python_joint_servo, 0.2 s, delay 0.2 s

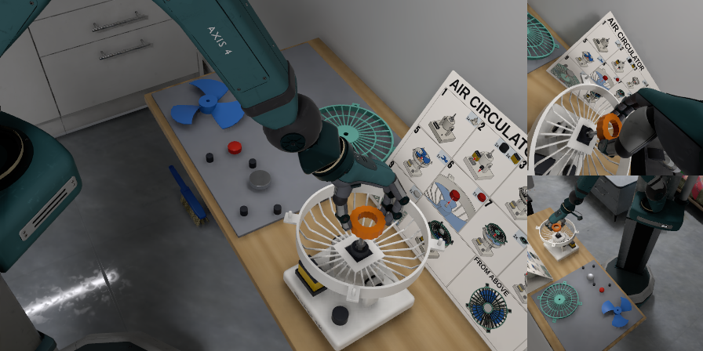R joints 64 34 117 -11 -20, 305 -486 213, -15 -15 -98, 67 -74 1, 47, tips 15 17 124, 21 79 125, 4 79 125. Torso joints 769. Base. Camera -249 -594 926, 59 30 -75, 45 -89 -1
arm.servo_j([1.110, 0.600, 2.043, -0.188, -0.352])
arm.gripper.move(0.047)
arm.move_thumb(0.015, 0.017, 0.124)
arm.move_index(0.021, 0.079, 0.125)
arm.move_middle(0.004, 0.079, 0.125)
torso.move(0.769)
base.move(0.000, 0.000, 0.000)

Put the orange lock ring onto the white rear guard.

arm.servo_j([1.112, 0.689, 2.033, -0.259, -0.353])
arm.gripper.move(0.032)
arm.move_thumb(0.015, 0.029, 0.122)
arm.move_index(0.021, 0.072, 0.124)
arm.move_middle(0.004, 0.074, 0.124)
